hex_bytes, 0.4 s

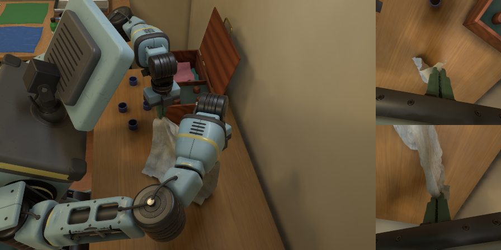R 130 745 524, 12 98 -14, 75 0 67, 2. L -39 744 710, -1 100 0, 88 1 48, 2. Base. Camera 959, 5 74 67, 100 -7 0

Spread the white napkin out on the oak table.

7D66075F385F8799BFF958167CA5EF8358058FFF8A800800800
